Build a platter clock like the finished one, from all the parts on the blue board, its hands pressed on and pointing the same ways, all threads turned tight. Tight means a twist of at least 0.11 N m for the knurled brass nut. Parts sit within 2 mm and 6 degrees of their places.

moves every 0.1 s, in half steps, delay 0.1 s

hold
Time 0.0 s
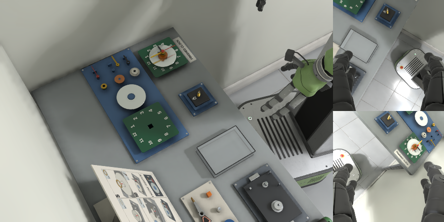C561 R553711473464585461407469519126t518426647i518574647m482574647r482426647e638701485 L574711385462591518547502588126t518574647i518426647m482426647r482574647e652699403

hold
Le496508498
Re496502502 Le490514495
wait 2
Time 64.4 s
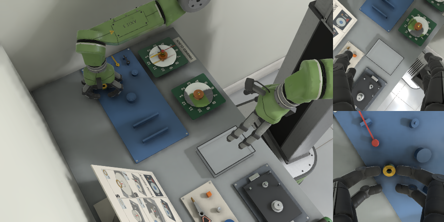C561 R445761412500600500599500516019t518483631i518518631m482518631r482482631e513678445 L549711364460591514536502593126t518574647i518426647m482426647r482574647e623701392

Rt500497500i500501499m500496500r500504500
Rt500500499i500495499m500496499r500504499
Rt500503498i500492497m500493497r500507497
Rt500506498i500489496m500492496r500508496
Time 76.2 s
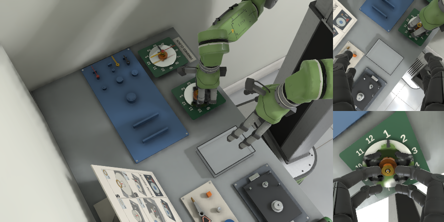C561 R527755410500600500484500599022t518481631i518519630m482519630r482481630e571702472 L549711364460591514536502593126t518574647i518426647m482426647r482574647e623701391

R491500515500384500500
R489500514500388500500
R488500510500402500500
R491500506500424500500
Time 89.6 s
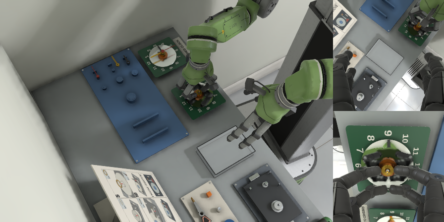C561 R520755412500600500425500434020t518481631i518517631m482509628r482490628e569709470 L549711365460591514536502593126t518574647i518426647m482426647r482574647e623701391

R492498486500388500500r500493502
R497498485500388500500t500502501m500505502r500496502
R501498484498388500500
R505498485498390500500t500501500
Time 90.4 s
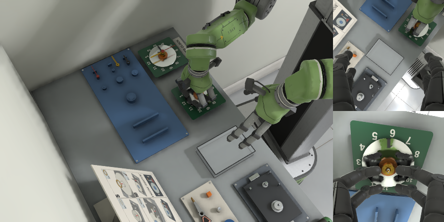C561 R520755406500600500574500433023t518481631i518520631m482519630r482481630e566707466 L549711364460591514536502593126t518574647i518426647m482426647r482574647e623701391

R517498495498390500500
R518498500498388500500
R520500504500388502500
R517500505500388502500
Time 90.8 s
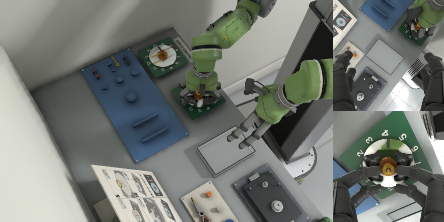C561 R524755405500600500599500510023t518481631i518520631m482519630r482481630e567705466 L549711364460591514536502593126t518574647i518426647m482426647r482574647e623701391

R515500509500390500500
R514498513500390500500
R511500514500388500500
R509500516500388500500
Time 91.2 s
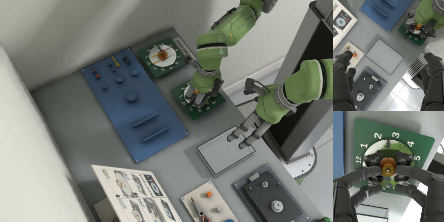C561 R527755407500600500559500580023t518481631i518520631m482519630r482481630e569704469 L549711364460591514536502593126t518574647i518426647m482426647r482574647e623701391

R505500517500388500500
R502498519500388500500
R499498518500388500500
R495500517500388500500
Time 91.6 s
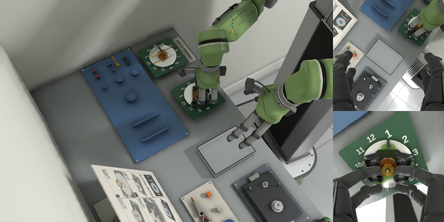C561 R527755410500600500479500598023t518481631i518520631m482519630r482481630e571702472 L549711364460591514536502593126t518574647i518426647m482426647r482574647e623701391

R491500515500388500500
R489500512500390500500
R488502510500406500500
R491502506500430500500
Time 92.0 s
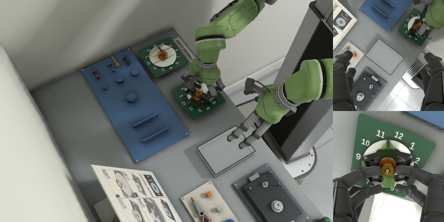C561 R525755413500600500415500552023t518481631i518520631m482519630r482481630e572699474 L549711365460591514536502593126t518574647i518426647m482426647r482574647e623701391

R495500503500460500500
hold
hold
hold
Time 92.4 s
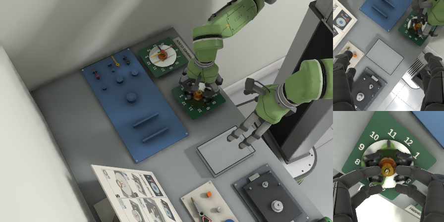C561 R524755414500600500404500529023t518481631i518520631m482519630r482481630e572698473 L549711364460591514536502593126t518574647i518426647m482426647r482574647e623701391

Rt500505500i500495500m500495500r500505500
R502500500500504500500
R502500500500508500500t500502500i500495500m500495500r500505500
R502498500500510500500t500498500i500495500m500495500r500505500
R502498500500518500500i500500499m500496500r500505500
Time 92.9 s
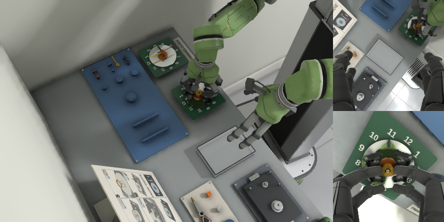C561 R524755414500600500406500533017t518483631i518516631m482514631r482486630e572698473 L549711364460591514536502593126t518574647i518426647m482426647r482574647e623701391

R504500499500534500500t500502499i500496498m500498499r500502499
R509500496500566500500t500506497i500494496m500496497r500504497
R514500491500594500500t500508496i500490495m500493495r500506495
R512500488500608500500m500494496
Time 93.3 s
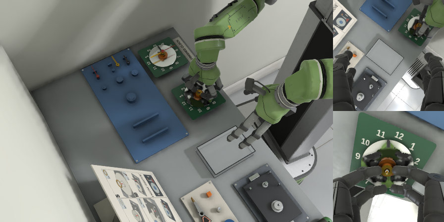C561 R526755413500600500424500565015t518483631i518514630m482510629r482490629e572699474 L549711365460591514536502593126t518574647i518426647m482426647r482574647e623701391

R509498485500612500500t500507497i500489495m500495498r500505498
R505498485500612500500
R503500484500610500500
R499500484500612500500
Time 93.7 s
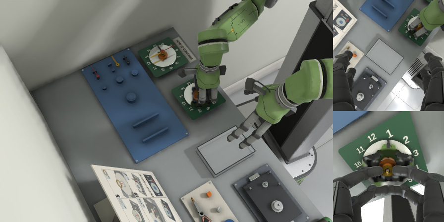C561 R527755410500600500497500600014t518484630i518514631m482506627r482493627e571702472 L549711365460591514536502593126t518574647i518426647m482426647r482574647e623701391

R495500483500612500500
R491500486500612500500
R488500488500612500500
R486500489500612500500
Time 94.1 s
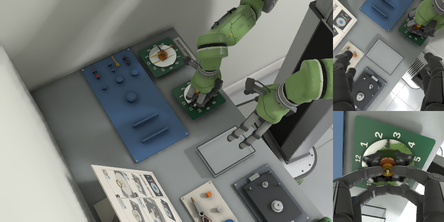C561 R526755406500600500572500570014t518484630i518514631m482506627r482493627e569704469 L549711365460591514536502593126t518574647i518426647m482426647r482574647e623701391

R483500493500612500500
R482500497500610500500
R482500500500610500500
R483500505500612500500
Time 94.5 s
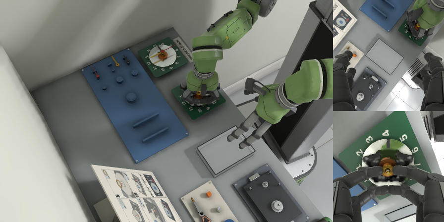C561 R523755405500600500600500494014t518484630i518514631m482506627r482493627e567705467 L549711364460591514536502593126t518574647i518426647m482426647r482574647e623701391

R484500509500612500500
R486500511500610500500
R487500514500610500500
R491500517500612500500
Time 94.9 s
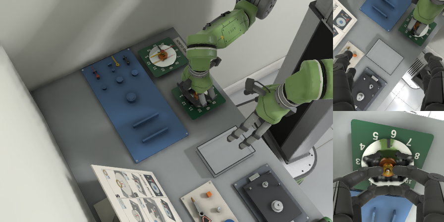C561 R520755406500600500562500422014t518484630i518514631m482506627r482493627e566707466 L549711364460591514536502593126t518574647i518426647m482426647r482574647e623701391

R495500517500612500500
R499500518500610500500
R500500518500612500500
R505500517500612500500
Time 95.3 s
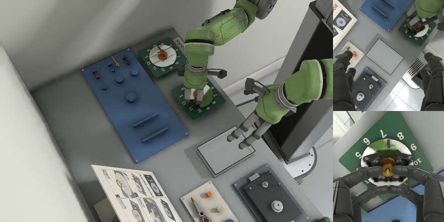C561 R519755410500600500483500401014t518484630i518514631m482506627r482493627e567708467 L549711364460591514536502593126t518574647i518426647m482426647r482574647e623701391

R509500516502612500500
R511500514500610500500
R514500513500608500500
R513500509500592500500
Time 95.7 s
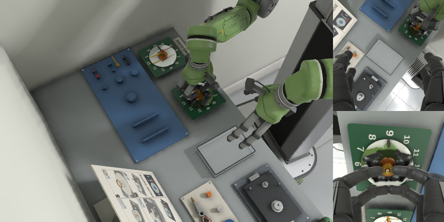C561 R520755413500600500416500446014t518484630i518514631m482506627r482493627e569709470 L549711364460591514536502593126t518574647i518426647m482426647r482574647e623701391

R511500504500572500500
R507500503500540500500
R502500502500514500500
hold
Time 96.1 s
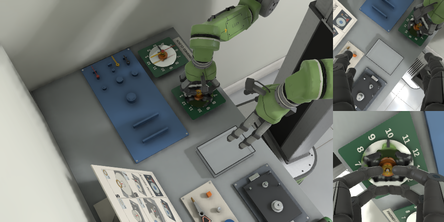C561 R522755414500600500401500487014t518484630i518514631m482506627r482493627e570710471 L549711364460591514536502593126t518574647i518426647m482426647r482574647e623701391

hold
R500500500500496500500t500505498i500491495m500498499r500502499
R500500500500490500500t500502500i500497499m500499500r500501500
R498500500500480500500t500499500i500501500m500501500r500499500
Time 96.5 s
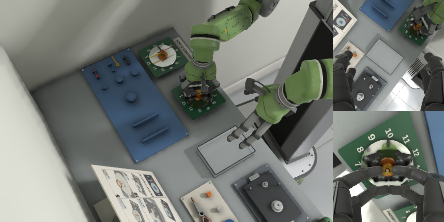C561 R522755414500600500401500485014t518484631i518514631m482506627r482493627e570710471 L549711364460591514536502593126t518574647i518426647m482426647r482574647e623701391

R496500499500466500500t500499500
R493498497500436500500t500498499i500502500m500502500r500498500
R489498494500406500500t500498500i500502500m500503500r500497500
R487498491500390500500t500495500i500505500m500507501r500493501
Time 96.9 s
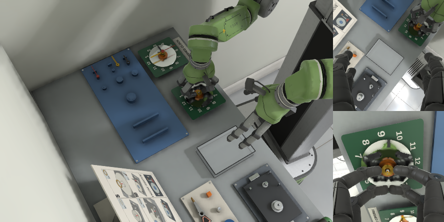C561 R521755413500600500413500450018t518482631i518516631m482508628r482492627e569709471 L549711364460591514536502593126t518574647i518426647m482426647r482574647e623701391

R490498488500388500500t500497500i500503500m500509502r500491502
R493498484500388500500t500500499m500508502r500492502
R497498483500388502500t500502500m500506502r500495502
R501498484500388502500i500500499r500497501
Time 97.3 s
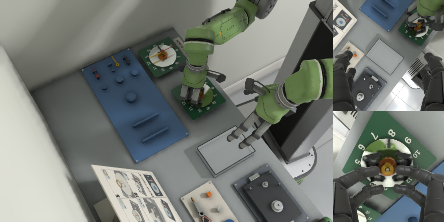C561 R518755410500600500479500402024t518479630i518519631m482516629r482483629e567708468 L549711364460591514536502593126t518574647i518426647m482426647r482574647e623701391

R505498485500388500500r500498501
R507498485500388500500
R511500488500388500500
R514500491500388500500
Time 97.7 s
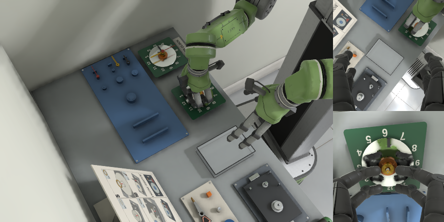C561 R519755406500600500559500419023t518480631i518519630m482519630r482481630e566707466 L549711364460591514536502593126t518574647i518426647m482426647r482574647e623701391

R516500493500388500500
R517498495500388500500
R518498500498388500500
R518500501498390500500
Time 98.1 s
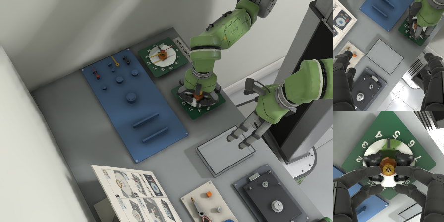C561 R522755405500600500599500490023t518480631i518519630m482519630r482481630e567705466 L549711364460591514536502593126t518574647i518426647m482426647r482574647e623701391

R519500506500388500500
R517498509500388500500
R514498513500390500500
R511500514500390500500
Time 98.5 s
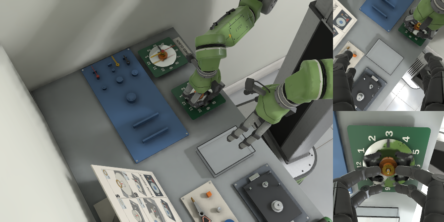C561 R526755406500600500574500567023t518480631i518519630m482519630r482481630e568704468 L549711364460591514536502593126t518574647i518426647m482426647r482574647e623701391

R509500518500388500500
R504500519500388500500
R500500518500388500500
R497498516500388500500
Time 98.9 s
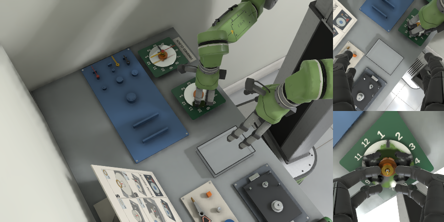C561 R527755409500600500500500600023t518480631i518519630m482519630r482481630e571702472 L549711364460591514536502593126t518574647i518426647m482426647r482574647e623701391

R495498515500388500500
R491502515498388500500
R489504514498392500500
R490502510500408502500
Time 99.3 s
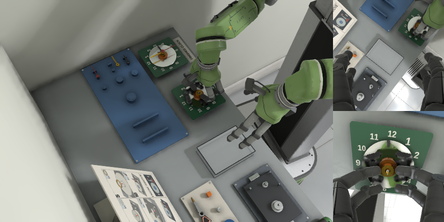C561 R526755413501600500426501567023t518480631i518519630m482519630r482481630e572700473 L549711364460591514536502593126t518574647i518426647m482426647r482574647e623701391

R493500507500428502500
R495500503500460500500
R498500502500486500500
R500500500
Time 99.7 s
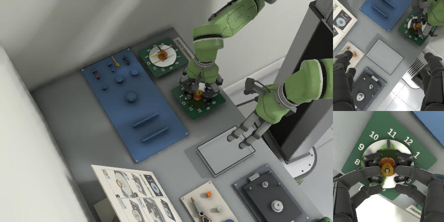C561 R524755414500600500404500529023t518480631i518519630m482519630r482481630e572698474 L549711365460591514536502593126t518574647i518426647m482426647r482574647e623701391

hold
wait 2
R502498500500502500500t500506500i500495500m500495500r500505500
R502498500500504500500
R502500500500506500500r500505500
